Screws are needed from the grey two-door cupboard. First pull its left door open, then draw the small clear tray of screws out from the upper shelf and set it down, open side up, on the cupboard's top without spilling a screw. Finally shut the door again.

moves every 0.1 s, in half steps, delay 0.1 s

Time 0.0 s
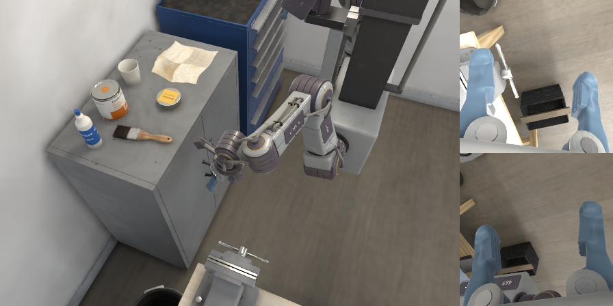C555 R544703545480598495551514585072e585657499 L486707372484597516579503562072e539657397

hold
B500500503
B500500512
B500499525
B500499539
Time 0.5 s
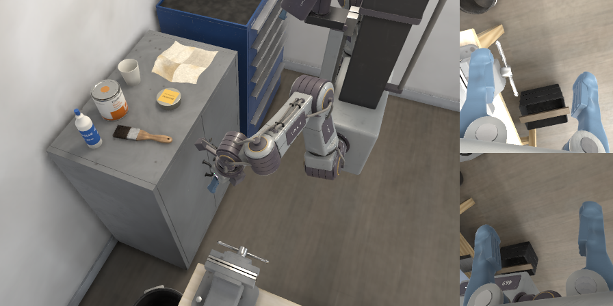C555 R541703543480598495548514587072e583657499 L488707368484597516577503564072e541657396

B500499551
B500499561
B500498569
B500498575
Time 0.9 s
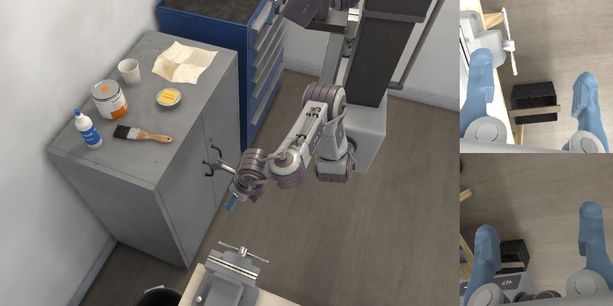C555 R525703535482598491533514593072e574657498 L501707354481597513565503576072e549657389

B499498580
B499498582
B499498582
B500498579
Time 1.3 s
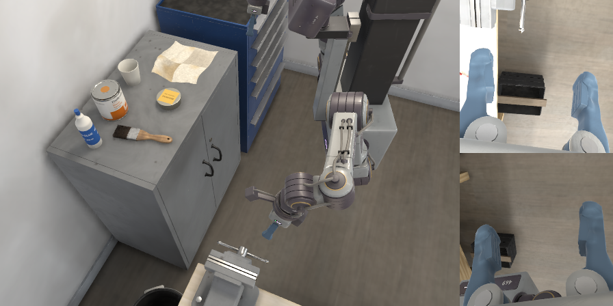C555 R505703519484598488511514598072e561657494 L524707337479597508546502589072e562657382

B500498574
B499498566
B499499558
B499499548
